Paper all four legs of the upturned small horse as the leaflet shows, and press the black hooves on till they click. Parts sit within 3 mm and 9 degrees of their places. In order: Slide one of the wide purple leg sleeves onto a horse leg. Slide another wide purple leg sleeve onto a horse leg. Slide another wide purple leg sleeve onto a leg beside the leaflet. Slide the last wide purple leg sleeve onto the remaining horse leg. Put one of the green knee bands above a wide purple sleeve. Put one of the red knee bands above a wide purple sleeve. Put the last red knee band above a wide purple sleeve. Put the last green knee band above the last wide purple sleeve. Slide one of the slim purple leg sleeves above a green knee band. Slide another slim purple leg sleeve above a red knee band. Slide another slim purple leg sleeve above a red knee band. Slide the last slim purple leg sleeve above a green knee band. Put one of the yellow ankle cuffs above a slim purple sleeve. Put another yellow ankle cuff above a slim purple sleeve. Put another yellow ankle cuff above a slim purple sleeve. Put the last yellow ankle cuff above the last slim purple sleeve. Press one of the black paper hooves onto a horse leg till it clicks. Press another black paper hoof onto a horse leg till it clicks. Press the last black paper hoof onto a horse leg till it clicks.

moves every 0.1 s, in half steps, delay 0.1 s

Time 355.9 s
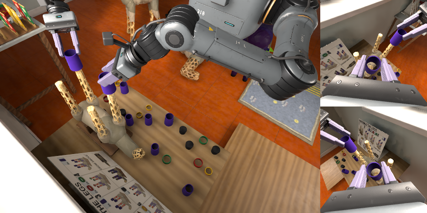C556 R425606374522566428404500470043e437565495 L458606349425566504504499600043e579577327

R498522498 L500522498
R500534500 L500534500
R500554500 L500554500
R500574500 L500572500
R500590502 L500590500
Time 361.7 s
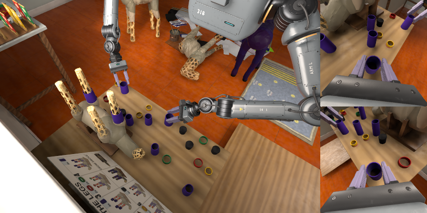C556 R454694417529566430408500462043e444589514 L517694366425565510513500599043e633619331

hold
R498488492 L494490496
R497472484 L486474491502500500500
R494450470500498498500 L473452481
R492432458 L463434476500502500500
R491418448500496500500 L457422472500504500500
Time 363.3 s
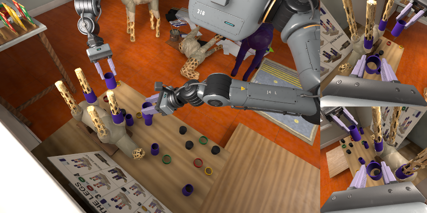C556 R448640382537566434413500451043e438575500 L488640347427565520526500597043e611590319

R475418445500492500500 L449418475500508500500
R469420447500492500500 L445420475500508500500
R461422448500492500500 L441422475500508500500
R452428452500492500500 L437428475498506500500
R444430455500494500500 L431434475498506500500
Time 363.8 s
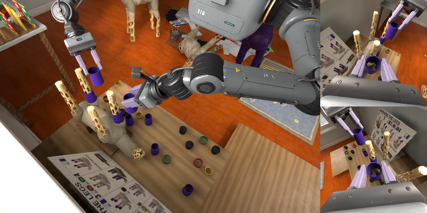C556 R438616367543565438418500443043e436567483 L471617339429566525533500594043e595578321

R430442460500494500500 L423442478500506500500
R418458466500494500500 L419452478500506500500
R417474474500496500500 L419468478500504500500
R421486482500498502500 L423482482500502500500
R441496489500498502500 L443494487
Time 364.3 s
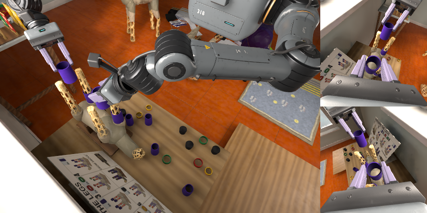C556 R419605358546565440420501440043e439557460 L451606334431566529538499592043e570567333

R464500492 L468500492
R484504497 L486502495
hold
hold
hold
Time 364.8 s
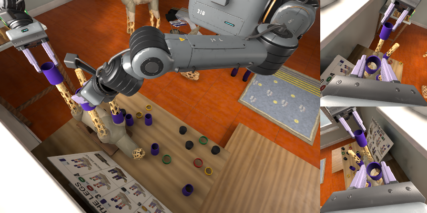C556 R412605357546566440421500439043e441557454 L445605332430566529538500592043e565565337

hold
hold
R500506500 L500506498
R500514498 L500514498500502500500
R500524498 L502524498
R500532500 L500532500
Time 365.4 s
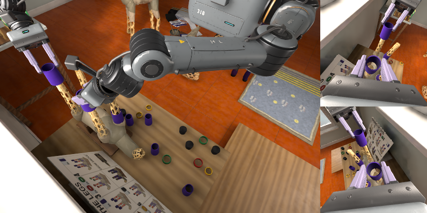C556 R412608357546566440421500439043e441558454 L445608332431566530539500592043e565567337

R500554502 L500552500
R500574502 L500574500
R500592500 L502592500
R500600498 L502600500
R500604500 L500604500
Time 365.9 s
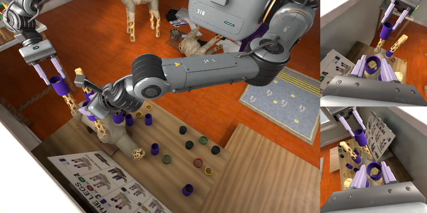C556 R412629357546566440421500439043e439569454 L445629332431566530539500592043e565578336

R500604502 L498602502
R500598500 L500598502
R500588500 L500588500
R500564500 L500564498
R498538500 L500538500
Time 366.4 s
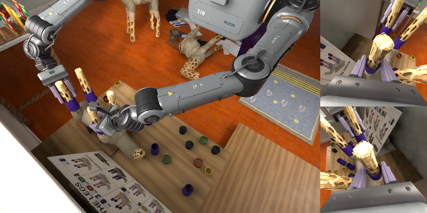C556 R413654357546565440421500439043e440583450 L445653332431566530539499592043e562591340

R498520498 L500522500
R500512500500500500514 L500512500500500500514
R500506500 L500506500
hold
hold
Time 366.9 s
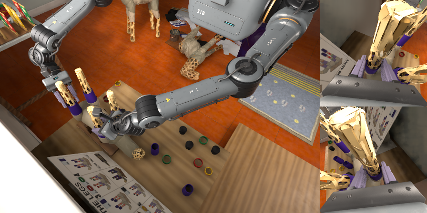C556 R412657357546565440421500439043e440585449 L445657332431566530539500592043e562592340

hold
hold
hold
hold
R491498510500500500503 L508498496500500500503
R481496527 L518498493
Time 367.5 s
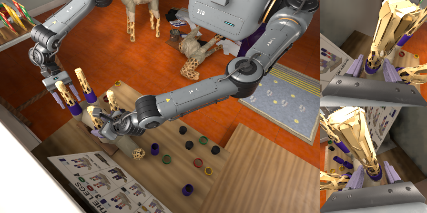C556 R411656359546566440421500439057e440584449 L446657331431566530539500592060e563592340

R473494551 L535500486
R472492576500502500500 L549502481
R491490591500506500500 L559504481498500500500
R519488593500512500500 L561506485
R548490584500516498500 L563510485500498498500
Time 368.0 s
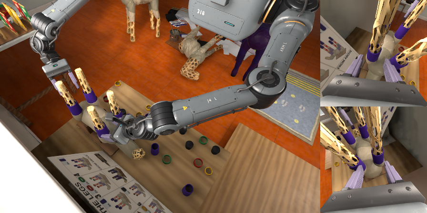C556 R408654378543566438418500443060e435580473 L459657327431566529539501592060e578594330

R571490566500518498500 L563514485
R588492544500520500500 L563514487500500498500
R597496523498520500500 L563516487500500496500
R600500505498522498500 L563516487498500496500
R602504491498524498500 L563516487498498496500
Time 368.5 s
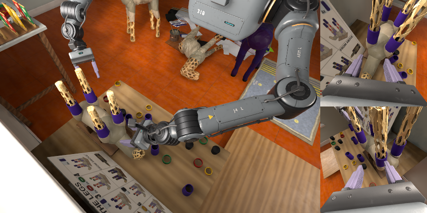C556 R431653389530565430408500461060e439581504 L476661324432568527537501593060e595595323

R599506477498526498500 L564516489500498496500
R596510467498528498500 L564516489500498494500
R590512457498528500500 L564516489498500494500
R586512450498528500500e486512455 L562516491498500496500
R583514444500528500500 L562518491498498496500
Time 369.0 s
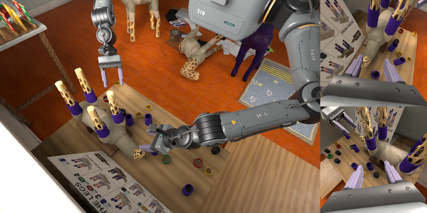C556 R460656378509564424401500489060e439585502 L496666321435572525536500593060e610595320

R579518440500530500500 L564518489498498494500
R575522436498530500500 L564516489500498494500
R571520432498530500500 L564516489500498494500
R567522431498530500500 L564518491498498494500
R564524429498530502500e519542367 L562518491498498496500
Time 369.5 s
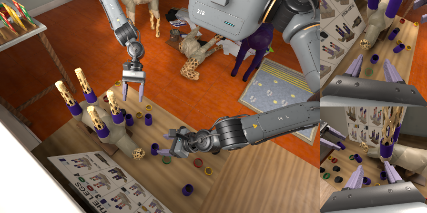C556 R478661361489563423401501515060e437595474 L511670319438575522534500594060e624594320

R562526427500530502500 L564520491498498496500
R560526425500528500500 L564520489498498494500
R558530423498528500500 L564520489500498494500
R556532423498526502500 L562520491500498496500
R556534425500524502500 L562522491498500496500
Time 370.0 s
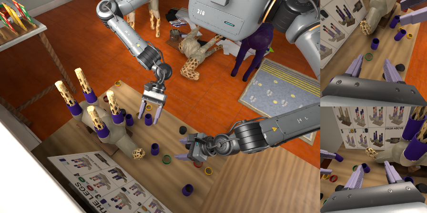C556 R495669340469562428408500540060e452611441 L529676316441578520532500595060e637594322

R554538423500524500500 L562524491498500496500
R552542423500522500500 L562526489500498496500
R548542425500520502500 L560526491500498496500
R545544434500516502500 L554526491
R539542442498512500500 L546526494500500498500
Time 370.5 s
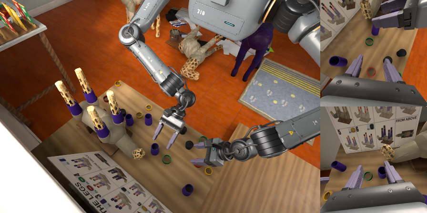C556 R509680320455562436418500558060e477621419 L545683313443580519531500595060e647594325

R526534459498508500500 L532522494500500498500
R513522477500504500500 L516514497
R503510490 L506506500
hold
hold
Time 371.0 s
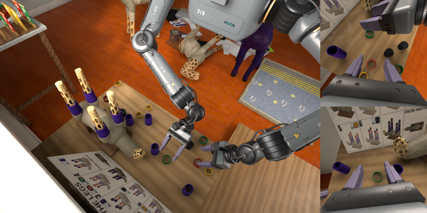C556 R514685314452562438421500561060e487621414 L550686313444581519531500595060e650594326

hold
hold
R498502500
hold
R498500500
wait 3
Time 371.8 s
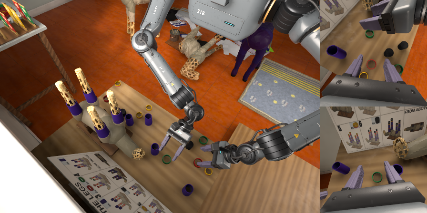C556 R513686314452562438421500561060e487621414 L550686313444581519531500595060e650594326

R500522502 L500524500498498500500
R500546502 L500548502
R500562504500500502500 L500562504500498498500
R500566502 L500566502
R502560500500500500500 L500562498
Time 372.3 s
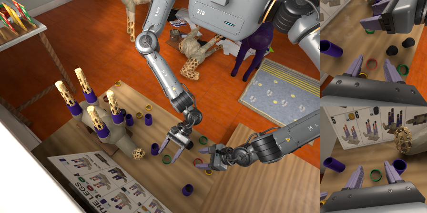C556 R513699314451561438421500561060e492623413 L550700313444581517530500595060e646599326

R502550500 L500550500
R500532502 L500532502
R500516502 L500516500
R500508500 L500506498
hold
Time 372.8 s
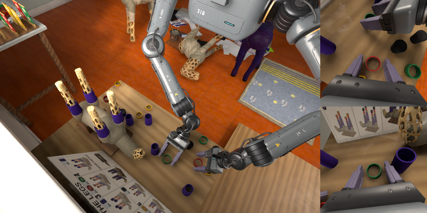C556 R513706314452561438421500561060e497625412 L550707313444581517530500595060e643603326

L500500500
R500500500500500500479 L500500500500500500479
hold
hold
hold
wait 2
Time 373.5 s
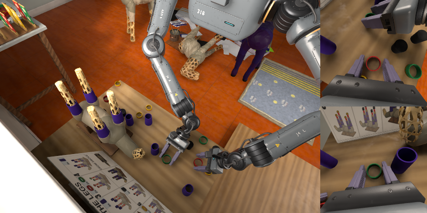C556 R513706314452561438421500561042e497625412 L550707313444581517530500595042e643603326

hold
hold
R502486502 L490490503
R502468506 L478478505
R501444512 L460460508
R499424520500498500500 L446446511
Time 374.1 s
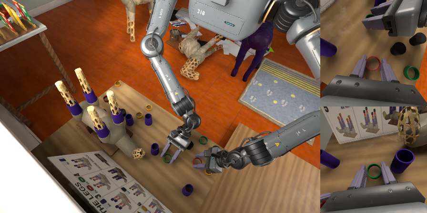C556 R514699316452561438421500561042e492623413 L545702314444581517530500595041e642602326

R488412533500496500500 L437438513
R476414541500494500500 L433436517
R462420550500494500500 L429434518
R453428554500492500500 L431434516502498500500
R447434555500492500500 L431434518
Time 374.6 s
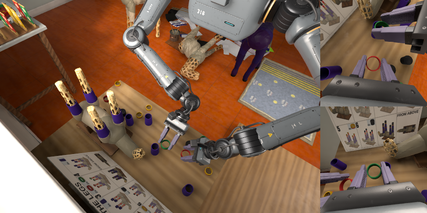C556 R507677328456562435417500556042e471621425 L527684318444581517529500596041e633598322

R443436553500492500500 L431434518500498500500e457476488
R441440553500490500500 L433432515e453474488
R437440553500490502500 L435432513500498500500e451476490
R435440551502490502500 L433432513
R434440549502488500500 L433430513500498500500
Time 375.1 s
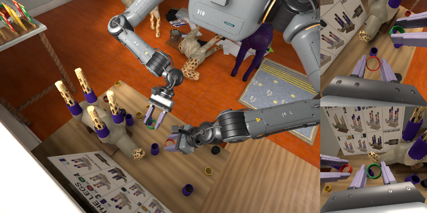C556 R492661341461561431413500549042e455621446 L510667322444581516527500596041e620592319

R434440545500488500500e472504580 L435430513500498500500
R434438543500490500500e473496567 L435430513500498500500
R434440541500490500500e471480558 L434432511500498500500
R432438540500490500500 L434430511500498500500
R430438538500490500500 L432430511500498500500
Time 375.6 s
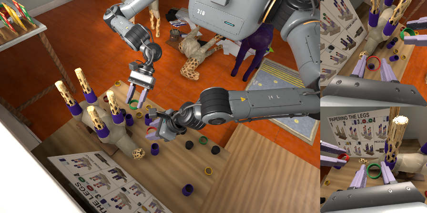C556 R472642354470561427408500539042e447618464 L490646325443581515525500597041e603584319

R428438536500490500500 L430432512500498500500
R428440534500488500500 L431434514500498500500
R426440534502490500500 L431434514
R422444532500490500500 L428438512500498500500
R419448530500490500500 L424442510
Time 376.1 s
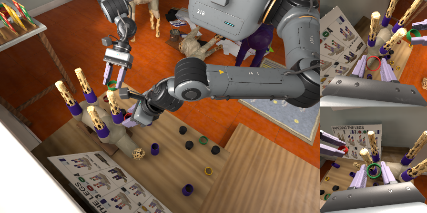C556 R454627363476562425405500530042e439604482 L473629328443581515524500597041e584574325

R416456532500492500500 L419450512498498502500
R414462532500492500500 L417456512
R418476532500494500500 L421470512500498500500
R423486528500496500500 L425482512
R445496521 L444494509
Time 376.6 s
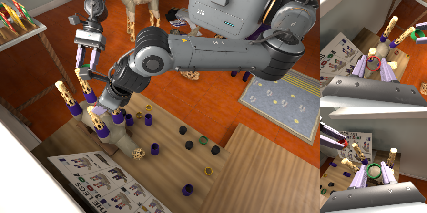C556 R431617371482562424403500523042e439596495 L451618331443581514523500597041e561565340

R467500512498498500500 L466500504
R486500505 L486502499
R496500502500500500500
hold
hold
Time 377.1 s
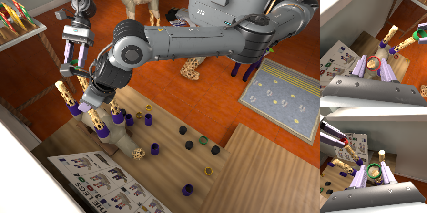C556 R424617374483561423402500522042e439595498 L444618332442581513523500597041e555565346

hold
hold
R502502498
hold
R502500500
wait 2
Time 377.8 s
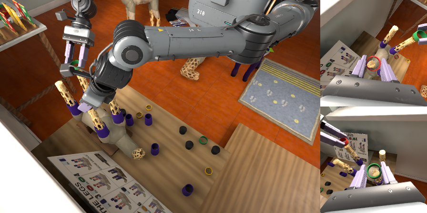C556 R424617373483561423402500522042e439596498 L444618332442581513522500597041e555565346

R498506500 L502506498
R496514500 L502514498
R496524500 L502524498
R498532500 L500532500
R500546500 L500548500
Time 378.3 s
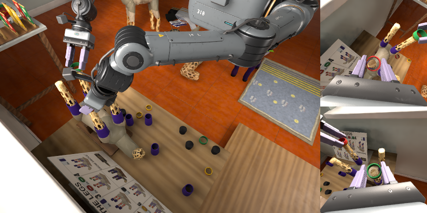C556 R424623373483561423402500522042e440597499 L444624332442581513522500597041e556568345

R500562500 L500562500
R500576500 L500576500
R500584500 L500584500
R500582500 L500582500
R502574502 L500574500
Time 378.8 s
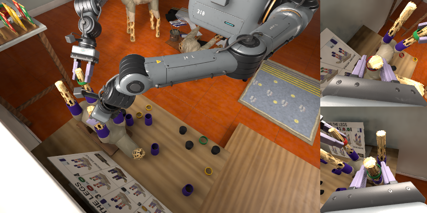C556 R424644373483562423402500522042e442603502 L444645332443581513522500597041e556579344

R500556502 L500556500
R500536500 L500536500
R500522498 L500520500
R500512500500500500514 L500512500500498500514
L500506500
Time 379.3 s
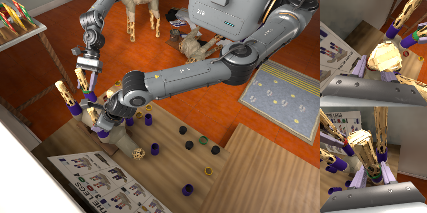C556 R424652373483561423402500522042e444606502 L445653332442581513522500598042e555584345

R500502500 L500502500500500500500
hold
hold
R500500500
hold
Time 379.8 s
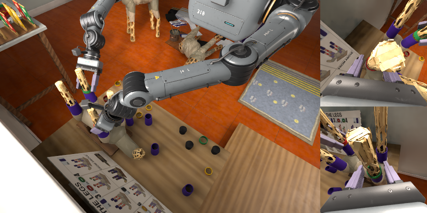C556 R424652373483561423402500522056e444606502 L445653332442581513522500598055e555584345

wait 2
R503500514500500500504 L510494497500500500504
R506502530 L524488495
R513516551 L544478492
R517532565502498500500 L562470493
R517550565508488500500 L574464498500498500500
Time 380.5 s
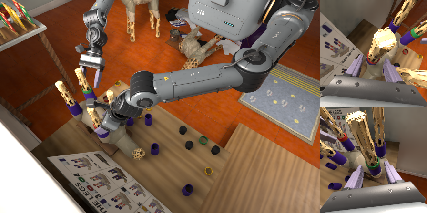C556 R427657386484563424402500520060e445601511 L456647330442581512521500598059e566583335

R513560555512478497500 L576464506500496500500
R508562544516474497500 L575464516502494502500
R510558536518472497500 L574466528502492502500
R509556528520472499500 L574468534502490502500
R509558526520472501500 L570468536502490502500
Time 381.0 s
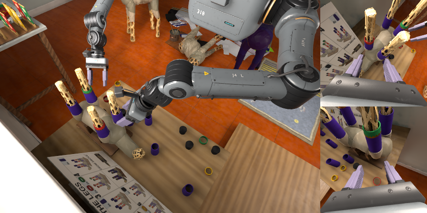C556 R429672396502573432400500498060e445600513 L474638336440579509515500599059e590581323

R507560524518472501500 L564470535500492500500
R505558520514476501500 L556472533500494500500
R505546516510484501500 L539482524
R505532512506492502500 L525490515502498500500
R500516506504496500500 L510494507
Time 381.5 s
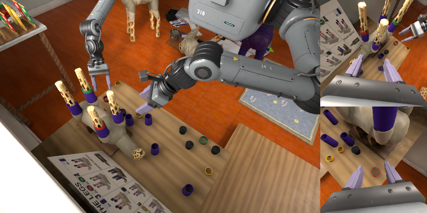C556 R431685401512580442402500479060e445605508 L487632343439579506509500600059e601580320

hold
hold
R500500500
R502504500 L500502502
R502522500500500502500
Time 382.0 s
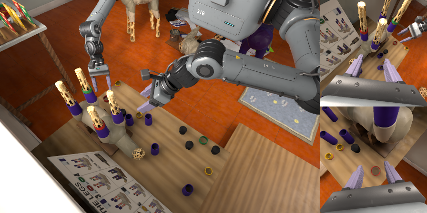C556 R431686401513581443402500478060e445605507 L488632344439579506509500600059e601580320

R502544500 L500500500
R502562500
R500568500
R500562500
R500550500
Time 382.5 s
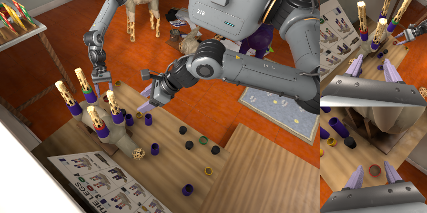C556 R431703401513581443402500478060e447613503 L488632344439579506509500600059e601580320

R500532500
R500518500
hold
hold
R500500500500500500479
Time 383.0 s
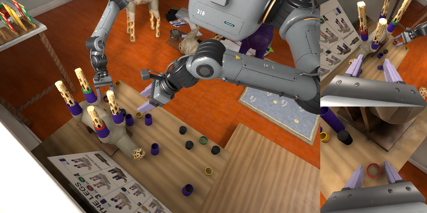C556 R431707401512581443402500478060e448615502 L488632344439579506509500600059e601580320

hold
hold
hold
hold
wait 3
R502488496
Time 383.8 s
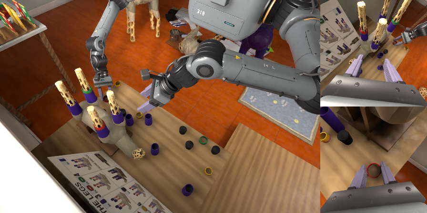C556 R431706401512581443402500478041e448615502 L488632344439579506509500600059e601580320

R506470492
R511446481
R517428475
R522416469
R522410465
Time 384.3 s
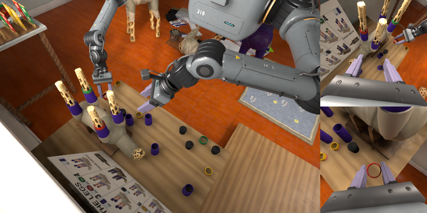C556 R435688394512581443402499478042e445610503 L488632344439579506509500600059e601580320

R522408463500498498500
R522410463500496498500
R522410463500496500500
R524410463
R522408461500498500500
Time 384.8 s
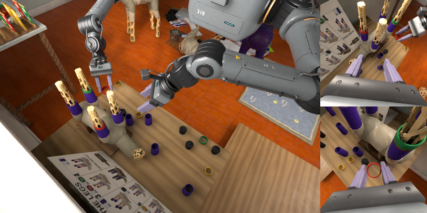C556 R442663384514581443403500476042e442605498 L488632344439579506509500600059e601580320

R520410463500496500500
R520410463
R520410463500496498500
R522410461e485472447
R522410459500496500500e483454447
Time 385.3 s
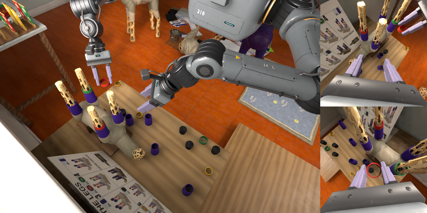C556 R447638374516581443404500473041e438600486 L488632344439579506509500600059e601580320

R524414455e483440447
R525420449500498500500e487434441
R529430438500498500500e493434436
R532442428e499436432
R534464424500498500500e504452424
